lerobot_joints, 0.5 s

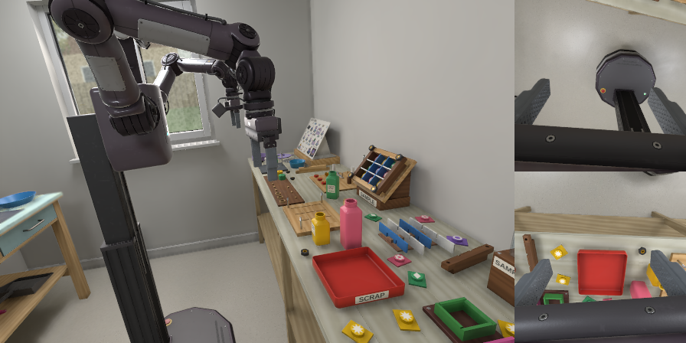R joints 4 133 -11 111 -67 37 113, 371 -464 379, 0 0 -100, 0 100 0, 110. L joints -27 138 40 111 -74 39 144, 443 256 406, 0 0 -100, 0 -100 0, 110. Torso joints 872. Base. Camera 218 -1026 552, 22 93 -30, 96 -26 -10
{"right_j1.pos": 4.0, "right_j2.pos": 132.7, "right_j3.pos": -10.9, "right_j4.pos": 110.9, "right_j5.pos": -67.2, "right_j6.pos": 37.5, "right_j7.pos": 112.9, "right_grip.pos": 100, "left_j1.pos": -27.5, "left_j2.pos": 138.1, "left_j3.pos": 40.1, "left_j4.pos": 110.9, "left_j5.pos": -74.4, "left_j6.pos": 38.8, "left_j7.pos": 144.4, "left_grip.pos": 100, "t1.pos": 871.6, "forward.pos": 0.0, "left.pos": 0.0, "turn_left.pos": 0.0}

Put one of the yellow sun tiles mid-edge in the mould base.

{"right_j1.pos": 3.8, "right_j2.pos": 132.7, "right_j3.pos": -10.7, "right_j4.pos": 110.8, "right_j5.pos": -67.2, "right_j6.pos": 37.5, "right_j7.pos": 112.9, "right_grip.pos": 100, "left_j1.pos": -27.6, "left_j2.pos": 138.2, "left_j3.pos": 40.0, "left_j4.pos": 110.7, "left_j5.pos": -74.4, "left_j6.pos": 38.9, "left_j7.pos": 144.4, "left_grip.pos": 100, "t1.pos": 871.6, "forward.pos": 15.0, "left.pos": -131.8, "turn_left.pos": 18.2}
